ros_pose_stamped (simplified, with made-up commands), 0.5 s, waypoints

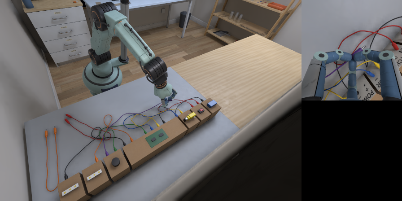R 552 173 51, 10 34 -93, 96 22 18, 6, tips 0 -9 133, 12 7 130, -7 6 133. Base. Camera 885 -190 636, -50 38 -78, 54 84 6
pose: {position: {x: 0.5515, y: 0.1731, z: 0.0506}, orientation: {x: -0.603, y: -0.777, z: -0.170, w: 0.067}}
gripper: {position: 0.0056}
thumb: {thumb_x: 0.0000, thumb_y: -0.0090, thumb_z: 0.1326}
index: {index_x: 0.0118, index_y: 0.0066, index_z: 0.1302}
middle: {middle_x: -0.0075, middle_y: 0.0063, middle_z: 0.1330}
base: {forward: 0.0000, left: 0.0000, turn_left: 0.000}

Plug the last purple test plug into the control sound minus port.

pose: {position: {x: 0.5575, y: 0.0688, z: 0.0804}, orientation: {x: -0.800, y: -0.580, z: -0.157, w: 0.013}}
gripper: {position: 0.0000}
thumb: {thumb_x: 0.0000, thumb_y: -0.0030, thumb_z: 0.1285}
index: {index_x: 0.0089, index_y: 0.0057, index_z: 0.1292}
middle: {middle_x: 0.0006, middle_y: -0.0007, middle_z: 0.1261}
base: {forward: 0.0002, left: 0.0000, turn_left: 0.000}
